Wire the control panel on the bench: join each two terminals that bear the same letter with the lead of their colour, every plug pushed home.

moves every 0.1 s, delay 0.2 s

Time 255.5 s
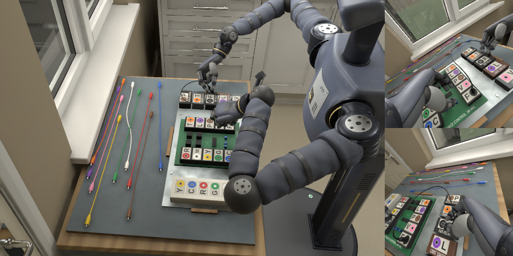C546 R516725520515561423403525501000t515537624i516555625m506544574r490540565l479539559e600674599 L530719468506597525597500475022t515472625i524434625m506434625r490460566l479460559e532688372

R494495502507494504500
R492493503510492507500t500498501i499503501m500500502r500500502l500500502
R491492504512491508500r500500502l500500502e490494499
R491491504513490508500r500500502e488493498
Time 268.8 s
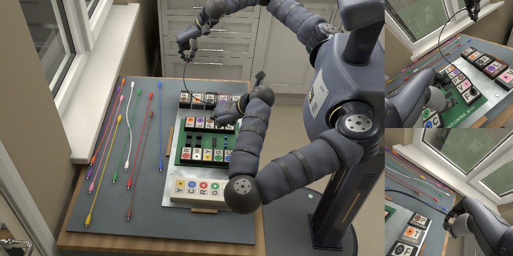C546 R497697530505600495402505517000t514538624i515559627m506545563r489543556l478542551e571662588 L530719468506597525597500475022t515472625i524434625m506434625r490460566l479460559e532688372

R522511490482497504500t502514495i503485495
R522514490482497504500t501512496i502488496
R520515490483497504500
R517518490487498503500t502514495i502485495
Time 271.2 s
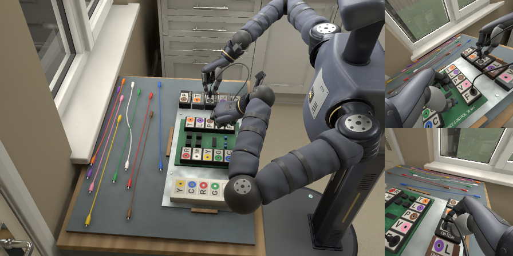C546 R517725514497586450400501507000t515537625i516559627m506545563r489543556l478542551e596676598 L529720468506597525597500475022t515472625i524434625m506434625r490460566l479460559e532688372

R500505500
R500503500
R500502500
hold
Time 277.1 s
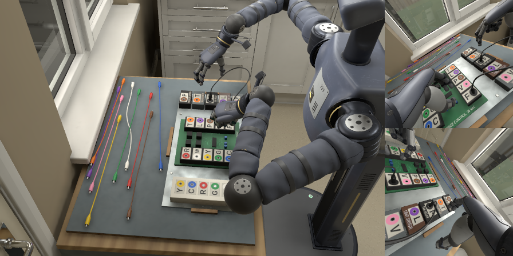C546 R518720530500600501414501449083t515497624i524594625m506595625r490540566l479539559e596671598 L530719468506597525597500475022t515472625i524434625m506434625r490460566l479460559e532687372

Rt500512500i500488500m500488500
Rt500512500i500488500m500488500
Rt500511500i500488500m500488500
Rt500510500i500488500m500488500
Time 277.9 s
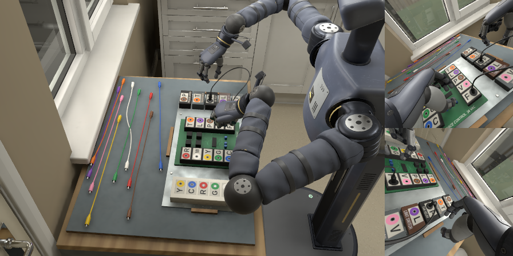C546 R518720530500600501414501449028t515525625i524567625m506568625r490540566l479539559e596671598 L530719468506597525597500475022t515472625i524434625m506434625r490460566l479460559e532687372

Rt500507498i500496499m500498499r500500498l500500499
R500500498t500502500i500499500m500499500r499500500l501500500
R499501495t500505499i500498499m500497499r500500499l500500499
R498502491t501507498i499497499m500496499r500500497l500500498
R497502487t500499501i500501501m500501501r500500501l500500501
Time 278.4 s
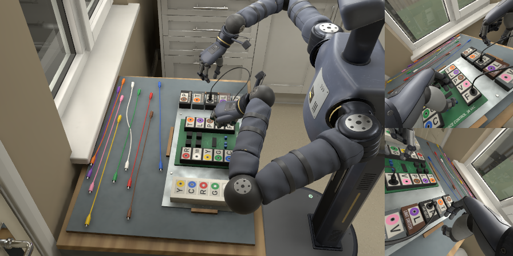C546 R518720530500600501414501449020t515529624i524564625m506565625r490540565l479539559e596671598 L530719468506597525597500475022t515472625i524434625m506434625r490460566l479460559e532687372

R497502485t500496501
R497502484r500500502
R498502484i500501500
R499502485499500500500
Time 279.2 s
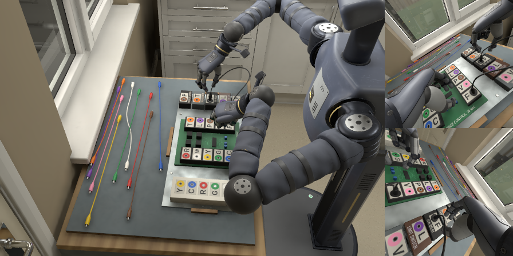C546 R516722518501600500414500449022t515528624i524565626m506565626r490540566l479539560e585673595 L529719468506597525597500475022t515472625i524434625m506434625r490460566l479460559e532687372

R503507494
R501507498
R500505500
hold
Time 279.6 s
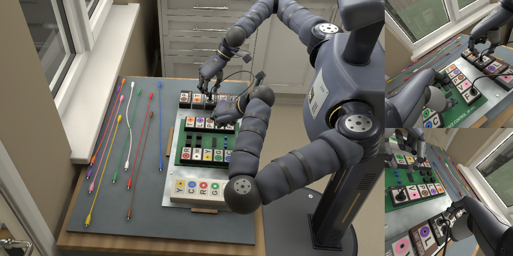C546 R518724514500600500414500449022t515528624i524565626m506565626r490540566l479539560e582673594 L529719468506597525597500475022t515472625i524434625m506434625r490460566l479460559e532688372

hold
Rt500504501i500495500m500495500
Ri500494500m500494500
Rt500505500i500494500m500494500
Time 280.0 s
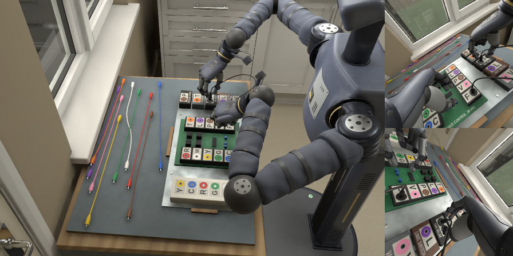C546 R518725514500600500414500449022t515528624i524565626m506565626r490540566l479539560e582673594 L530719468506597525597500475022t515472625i524434625m506434625r490460566l479460559e532688372

Rt500507500i500494500m500494500
Ri500494500m500494500
Rt500506499i500499499m500494499
Rt500506499m500494499
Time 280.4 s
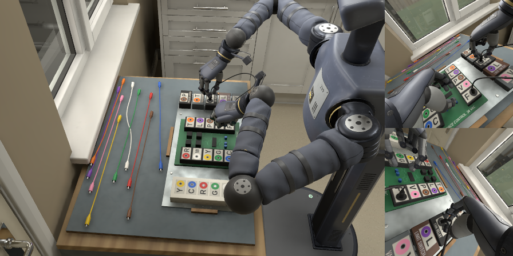C546 R518725514500600500414500449010t515534625i524559626m506558626r490540566l479539560e582673594 L530719468506597525597500475022t515472625i524434625m506434625r490460566l479460559e532688372

Rt500501499m500495499
Rm500495500
Rt500501500m500498500
Rt500505498i499498499m500500499r500500499l500500499
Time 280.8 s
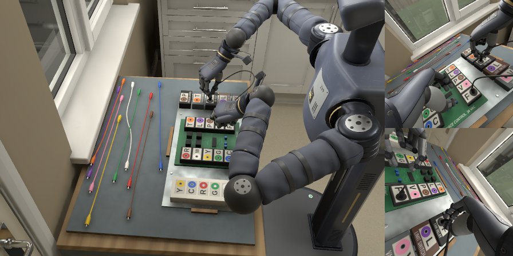C546 R518725514500600500414500449001t515539625i524559625m506551625r490540566l479539560e582673594 L530719468506597525597500475022t515472625i524434625m506434625r490460566l479460559e532688372

Rt500509498i499497499m500500499r500500497l500500497
Ri499496499m500499499
Rr500500497l501500497
R499501500r500500497l501501498
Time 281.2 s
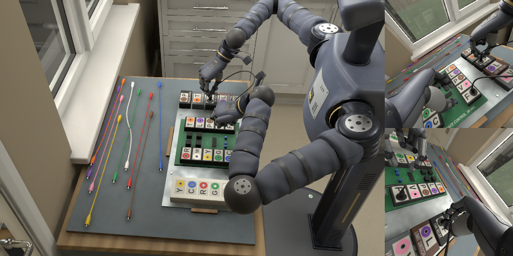C546 R518725514500600500414500449000t515540624i524558625m506549624r490540565l478539559e582673594 L530719468506597525597500475022t515472625i524434625m506434625r490460566l479460559e532688372

R498502499r500501498
R498504500m500498499
R500506500
R502508501
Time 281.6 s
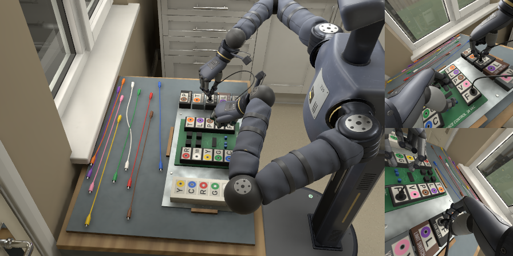C546 R517725514500600500414500449000t515541624i524558625m506549625r490541561l479540555e582673594 L530719468506597525597500475022t515472625i524434625m506434625r490460566l479460559e532688372

R503510501
R502511501
R502512501r500500501
R501512502
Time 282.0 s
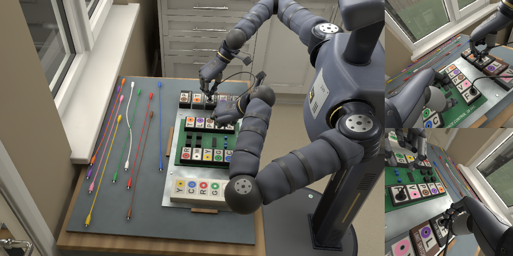C546 R518726514499600499414499449000t515541624i524559625m506548624r490541561l479540555e582674594 L530719468506597525597501475022t515472625i524434625m506434625r490460566l479460559e532688372

hold
Rt501509497i499493498m500498499r499500500
hold
Rt501511496i498492498m500497499r500500499
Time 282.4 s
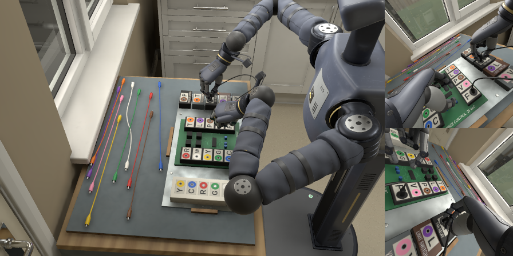C546 R518728514500600500414500449000t515540624i524560626m506548624r490541562l479540555e583674594 L529720468506597525597500475022t515472625i524434625m506434625r490460566l479460559e532688372

Rl500500499 L500500500
R500501500t501506497i498495498m500502499l500500501
Rt500496500i499500499m500510501r500500502l500499502
R500501501t500490500i500503499m501515501r500499505l500499504
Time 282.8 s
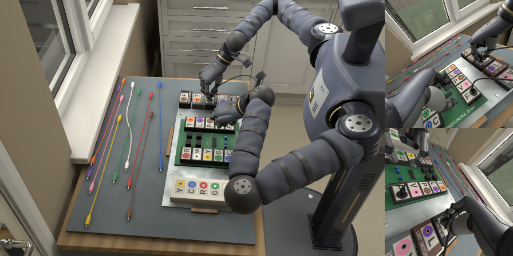C546 R518728514500600500414500449000t515540624i524560626m506548624r490541561l479540555e583674594 L530719468506597525597500475022t515472625i524434625m506434625r490460566l479460559e532688372

Rt500489501i500503500m500515502l500499503
Ri500503500m500510501r500500502
R500499499t500497500m499503500r500500501
R500496499
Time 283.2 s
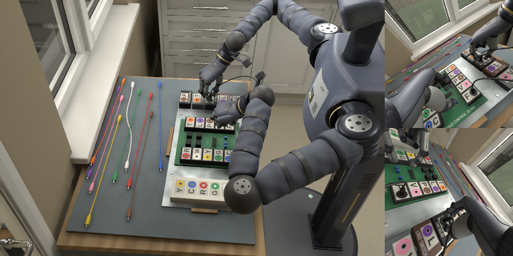C546 R518728514500600500414500449015t515532624i524563625m507562625r490540565l479539559e583674594 L530719468506597525597500475022t515472625i524434625m506434625r490460566l479460559e532688372

R499493498m500499500
R498492498
R498493498
R499495499
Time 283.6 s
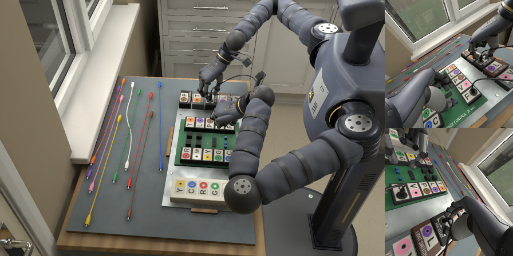C546 R518727514500600500414500449021t515529624i524565625m506565625r490540566l478539559e582674594 L530719468506597525597500475022t515472625i524434625m506434625r490460566l479460559e532687372

R500498499
hold
hold
hold
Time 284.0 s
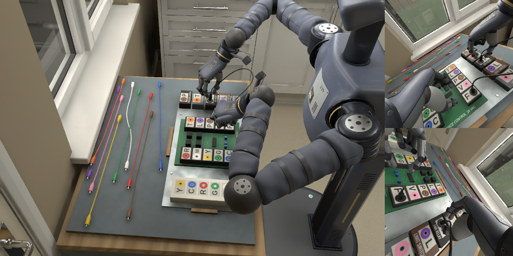C546 R517725513500600500414500449020t515529624i524565625m506565625r490540566l478539559e581673594 L530719468506597525597500475022t515472625i524434625m506434625r490460566l479460559e532688372

hold
hold
hold
R501500499
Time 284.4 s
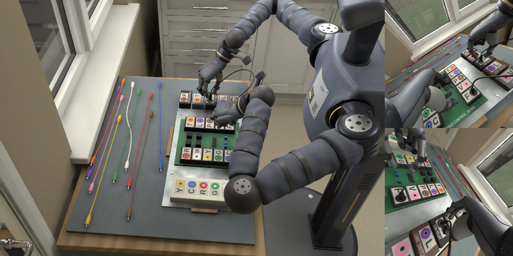C546 R517725513500600500414500449020t515529624i524565625m506565625r490540566l478539559e581673594 L530719468506597525597500475022t515472625i524434625m506434625r490460566l479460559e532688372

Rt500504500i500496500m500496500
R501500499i500495500m500495500
Rt500504500i500495500m500495500
Rt500504500i500495500m500495500
Rt500504500i500495500m500495500
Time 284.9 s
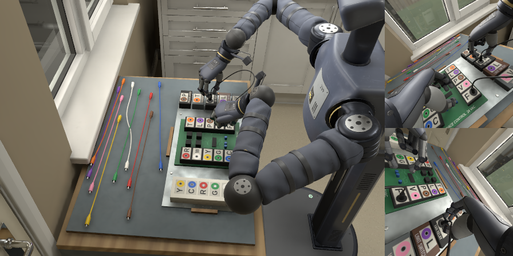C546 R518725513500600500414500449013t515533624i524561625m506561625r490540566l478539559e581673594 L530719468506597525597500475022t515472625i524434625m506434625r490460566l479460559e532688372

Rt500504500i500494500m500495500
Rt500504500i500494500m500495500
Rt500504500i500494500m500499500
Rt500499500i500494499
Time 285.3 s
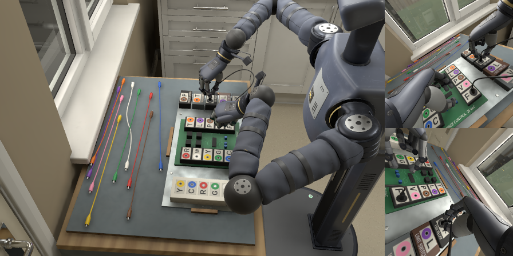C546 R518725513500600500414500449003t515537624i524554626m506555626r490540566l478539559e581673594 L530719468506597525597500475022t515472625i524434625m506434625r490460566l479460559e532688372

Rt500503499i499498499m500496499
Rt500508498i498497499m500494498r500500499
Rt501510497i498497498m499493497r500500497l501500497
hold
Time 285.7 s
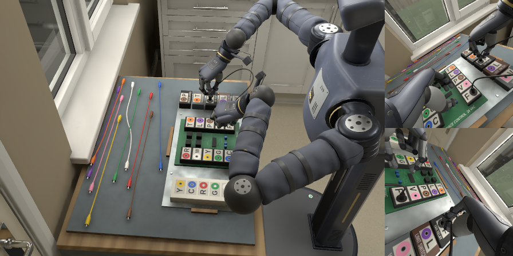C546 R518725513500600500414500449000t515537625i524549625m507555626r490540566l478539559e581673594 L530719468506597525597500475022t515472625i524434625m506434625r490460566l479460559e532688372

Rr500500497
Rm500493497r500500497l501501498
Ri500498500r500500497l501501498
hold
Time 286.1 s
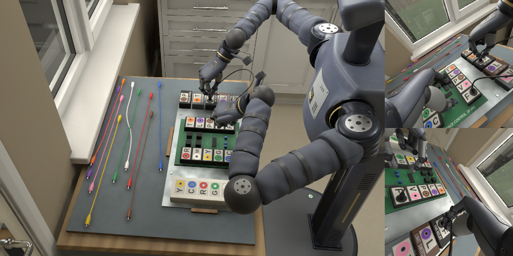C546 R518725513500600500414500449000t515539624i523548624m506555627r490540563l479539556e581673594 L530719468506597525597500475022t515472625i524434625m506434625r490460566l479460559e532688372

Rt501512496i499496499m500491496r500500497l500500498
R501502499t502519493i498492497m499487494
R501504499t502522491i497491496m499486493r499501498l500500498
R502506500t502522491m499485492r499501498l500501499
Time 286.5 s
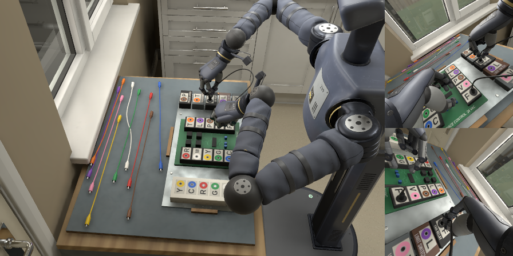C546 R518725513500600500414500449000t516540624i523548625m507555627r491540559l479540553e581673594 L530719468506597525597500475022t515472625i524434625m506434625r490460566l479460559e532688372

R504508501t502521491i497492496m499484492l500501499
R505510501r500501499l500501499
R505511501
R504513502
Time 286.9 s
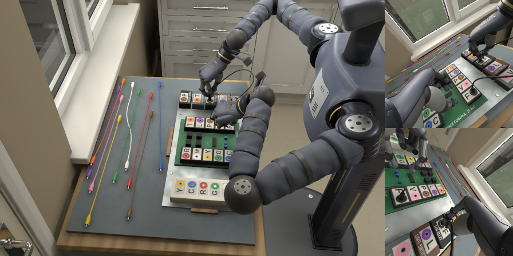C546 R518725512499600500414499449000t513543623i522545624m509559628r490541557l479541552e582674594 L530719468506597525597500475022t515472625i524434625m506434625r490460566l479460559e532687372

R504514502r500501499l500501499
hold
hold
Rt505518492i499496498m496482492r499501500
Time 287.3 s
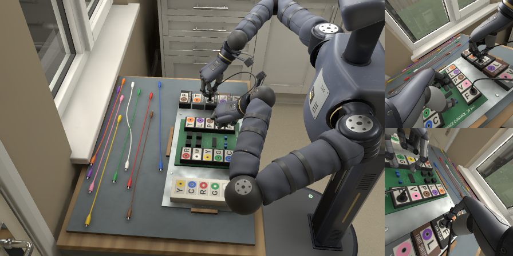C546 R518726512498600499414498449000t512543623i522543623m510559628r490542557l478542551e582674594 L530719468506597525597501475022t515472625i524434625m506434625r490460566l479460559e532688372

Rt505516494i499497499m496483493
Rt505513496i500499500m496485494l500499501
R503512502
R501509502t505514495i499498499m498484493r500500501
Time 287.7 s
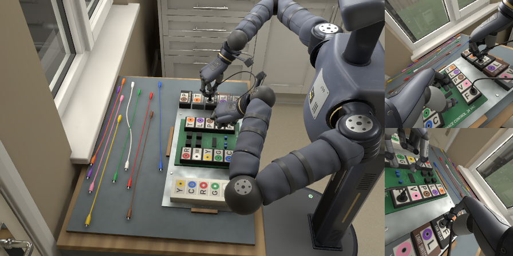C546 R518726512498600499414498449000t511543623i522543623m509559628r490542556l478542551e582674594 L530719468506597525597500475022t515472625i524434625m506434625r490460566l479460559e532688372

R499506501t505515494i499496498m498483492l501500501
R497504501
R498503502t506516493m498482492
R499503503t505512496i498497499m500490496
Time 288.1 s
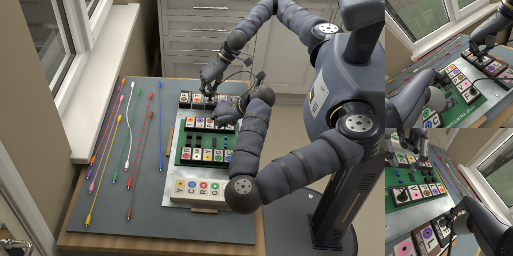C546 R518726513499600500414499449000t511545623i522543623m506557628r490542557l478541552e582674594 L530719468506597525597500475022t515472625i524434625m506434625r490460566l479460559e532688372

R499504504t504506498i499499500m501495498
R501506503500500500500t503501500i499500500m501496498r500499501l500499501
R502508502r500499502l501499502
R502508501t503504499m500494497r500499503l501499503
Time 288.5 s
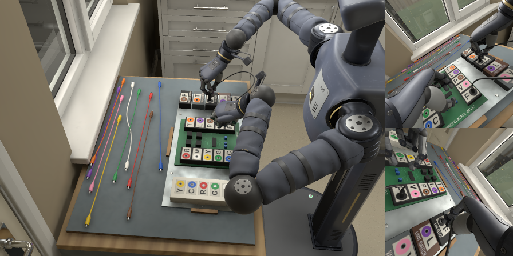C546 R518726514500600500414500449000t513546623i523545624m506552626r490542558l478541552e583674594 L530719468506597525597500475022t515472625i524434625m506434625r490460566l479460559e532688372

R501505500t503505498i500499499
R501503499t503506498m499493497l500500501
Rt503507497i499498499
Rt503509497i499498499m499492496r500500499l500500499
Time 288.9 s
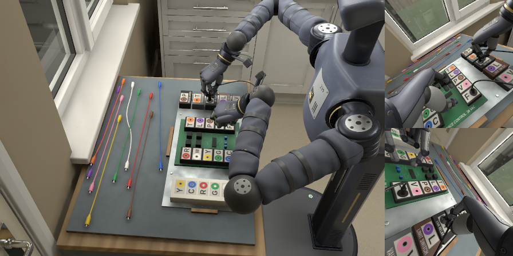C546 R519729515500600500414500449000t513545623i523544624m507552626r490541561l479540555e584675595 L530719468506597525597500475022t515472625i524434625m506434625r490460566l479460559e532687372

Rt504510497
Rt504511496i499497499m499491495r500501498
Rt504512496l501501499
Rt504513495i499496498m500490495
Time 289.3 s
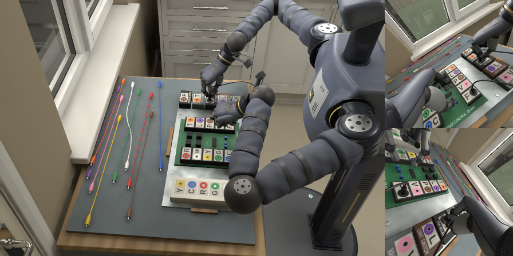C546 R519729514500600500414500449000t513545623i522544623m506552626r490541560l478540554e584675595 L530719468506597525597500475022t515472625i524434625m506434625r490460566l479460559e532687372

Rt504513495i498495498r500500499l500501499
Rr500501498l500501498
Rt504515494i498494497m498487493
R500500499t504517493i498492497r500501498
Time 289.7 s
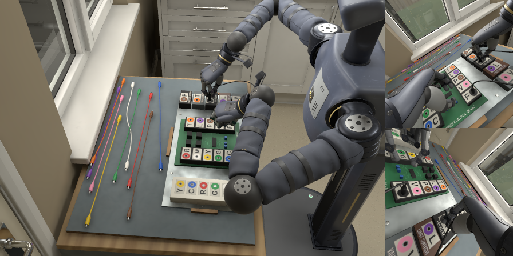C546 R519729515500600500414500449000t513547623i523545624m507552627r490542559l478541553e584675595 L530719468506597525597500475022t515472625i524434625m506434625r490460566l479460559e532687372

Rt504518492m498486492
Rt503516493i496494497l500500499
Rt503509496i497497499m500490495r500500499
Rt503505498i498499499m501493496
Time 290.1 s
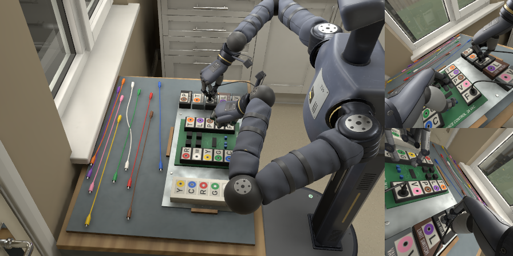C546 R519729514500600500414500449000t514547623i524543623m505551626r490543557l478542551e584675595 L530719468506597525597500475022t515472625i524434625m506434625r490460566l479460559e532688372

hold
hold
R500497499
R500494499t503505499i500499500m501493497
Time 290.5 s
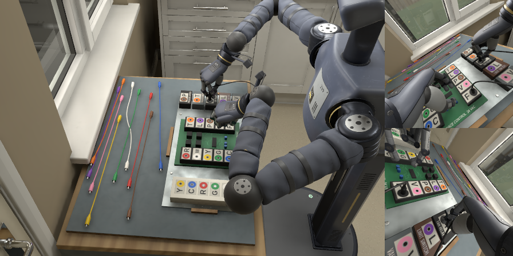C546 R519729514500600500414500449000t513546623i523544623m505551626r490543556l478542551e583675595 L530719468506597525597500475022t515472625i524434625m506434625r490460566l479460559e532688372

R500492499t503503499m501494497l501500501
R501491499t503502499i500501500m500495497r500500501
R501490499t502502500r500499502l501499502
R501490500t502501500r500499503
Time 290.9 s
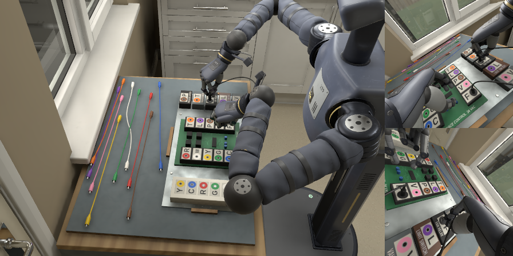C546 R519727514500600500414500449000t513546623i523545624m507552627r490543556l478542551e583674595 L530719468506597525597500475022t515472625i524434625m506434625r490460566l479460559e532688372

R500491500l500499502
R500492500m500495498
R500495500t502497500i501505501m500499498r500500502l500500502e500495501
Rt502490501i503513503m500506499r500500503l500500502
